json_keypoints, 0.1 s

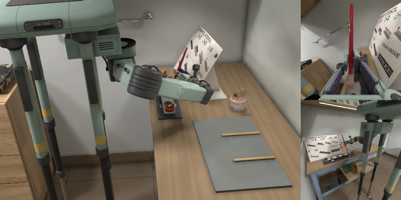R 490 81 179, -16 99 -4, 91 13 -39, 12. Base. Camera 150 -1249 809, 13 86 -49, 98 -17 -4
{"arm": {"points": [509.6, -36.8, 184.4, 475.6, 79.3, 185.3, 504.6, 83.5, 172.8]}, "base": [0.0, 0.0, 0.000]}

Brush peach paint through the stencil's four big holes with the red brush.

{"arm": {"points": [506.9, -35.1, 162.3, 476.4, 81.4, 161.1, 494.8, 84.4, 153.0]}, "base": [-0.1, -0.1, 0.000]}
